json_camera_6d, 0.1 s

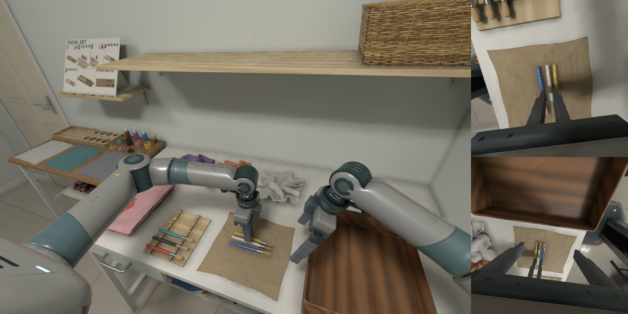R 189 241 657, -26 73 63, -37 53 -76, 128. L 49 284 806, 7 84 54, 37 -53 76, 17. Base. Camera 1533, -7 -84 -54
{"right": {"position": [0.189, 0.241, 0.657], "rotation": [0.891, 0.433, -0.136, -0.372, 0.526, -0.765], "gripper": 0.128}, "left": {"position": [0.049, 0.284, 0.806], "rotation": [-0.926, -0.151, 0.346, 0.372, -0.528, 0.764], "gripper": 0.017}, "base": [0.000, 0.000, 0.000]}

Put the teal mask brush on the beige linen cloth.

{"right": {"position": [0.189, 0.241, 0.658], "rotation": [0.892, 0.431, -0.138, -0.372, 0.526, -0.764], "gripper": 0.128}, "left": {"position": [0.026, 0.269, 0.799], "rotation": [-0.926, -0.151, 0.345, 0.371, -0.527, 0.765], "gripper": 0.017}, "base": [0.000, 0.000, 0.000]}
